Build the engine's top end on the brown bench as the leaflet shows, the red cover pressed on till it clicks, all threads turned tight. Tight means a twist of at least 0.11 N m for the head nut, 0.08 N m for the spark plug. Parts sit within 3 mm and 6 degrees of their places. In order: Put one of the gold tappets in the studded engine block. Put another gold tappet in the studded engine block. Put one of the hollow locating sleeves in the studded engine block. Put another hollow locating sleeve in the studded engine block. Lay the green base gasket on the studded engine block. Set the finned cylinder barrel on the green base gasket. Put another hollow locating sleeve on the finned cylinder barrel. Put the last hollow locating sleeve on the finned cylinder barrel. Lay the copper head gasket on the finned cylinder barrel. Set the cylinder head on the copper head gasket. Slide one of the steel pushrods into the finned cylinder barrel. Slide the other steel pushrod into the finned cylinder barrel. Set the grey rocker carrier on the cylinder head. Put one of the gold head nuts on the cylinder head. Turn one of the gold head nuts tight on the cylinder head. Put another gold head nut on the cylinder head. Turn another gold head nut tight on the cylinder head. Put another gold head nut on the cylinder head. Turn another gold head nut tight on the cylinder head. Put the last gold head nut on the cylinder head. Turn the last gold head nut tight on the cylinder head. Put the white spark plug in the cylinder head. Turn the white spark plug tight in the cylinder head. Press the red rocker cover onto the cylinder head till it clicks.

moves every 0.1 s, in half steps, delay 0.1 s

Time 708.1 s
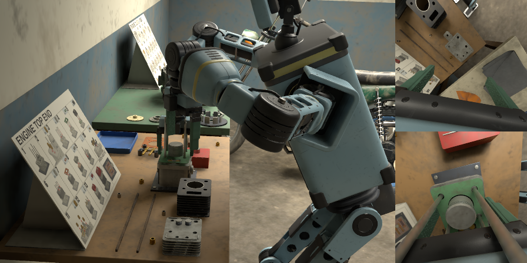C520 R487674676500600500600500493099e510583740 L494622565500600500549500413110e539588506

hold
hold
hold
R500500500500500500511
hold
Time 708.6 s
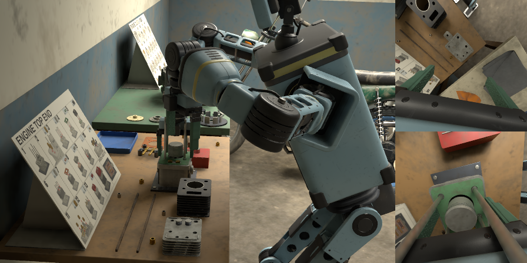C520 R487675676500600500600500493099e510583740 L494622565500600500549500413110e539588506

hold
hold
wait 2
R500462500
R500422500e518452508
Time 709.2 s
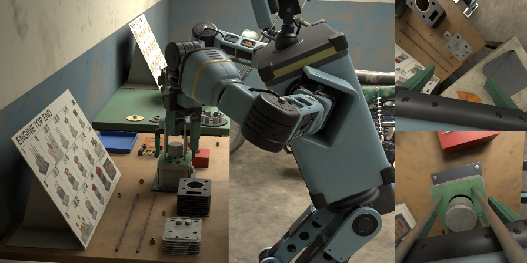C520 R487675676500600500600500493110e511582740 L494622565500600500549500413110e539588506

R500396500
R502388499
R501380502
R502386512502502499500e535444515
